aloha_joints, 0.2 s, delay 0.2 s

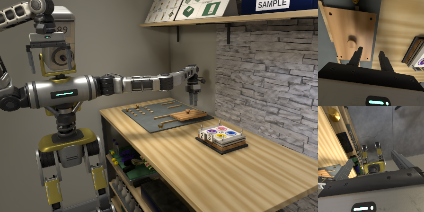R joints 157 13 -115 75 -27 105 -125, 337 -52 452, 0 0 -100, 0 -100 0, 110. L joints 89 62 85 57 -82 -101 -37, 71 744 119, 11 -5 -99, 98 -14 12, 48. Torso joints 409. Base. Camera 1311 -124 571, -85 43 -29, 46 89 -4
[1.555, 1.086, 1.477, 1.003, -1.432, -1.759, -0.652, 0.44, 2.741, 0.226, -2.012, 1.307, -0.473, 1.826, -2.181, 1.00, 0.409, 0.000, 0.000, 0.000]

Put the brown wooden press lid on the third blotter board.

[1.511, 1.261, 1.619, 0.850, -1.532, -1.699, -0.568, 0.44, 2.740, 0.224, -2.012, 1.299, -0.473, 1.832, -2.184, 1.00, 0.407, 0.000, 0.000, 0.000]
